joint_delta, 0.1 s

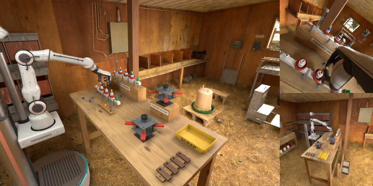R joints 2 -4 112 -4 35 -16, 632 9 1008, 8 0 -100, 100 2 8, 0, tips 24 53 154, 26 80 155, 9 64 89, -14 61 80, -31 60 72. Torso joints 402. Base. Camera 76 -1236 1522, 56 72 -41, 79 -61 0

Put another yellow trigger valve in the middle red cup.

R507484534544440487500t501511495i501491496m500500500r500500499l501500500 B500500500
